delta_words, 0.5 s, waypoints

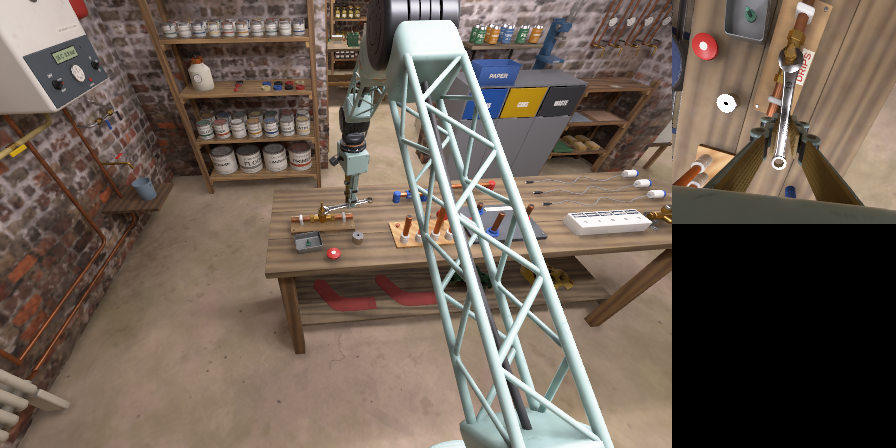R 59 717 905, 1 100 1, -28 -1 96, 19. Camera 815, 0 68 73, 100 0 0

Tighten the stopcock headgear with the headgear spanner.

R right 13 up 1 away 14 tipnear 1 ccw 2 tipleft 1 close 18
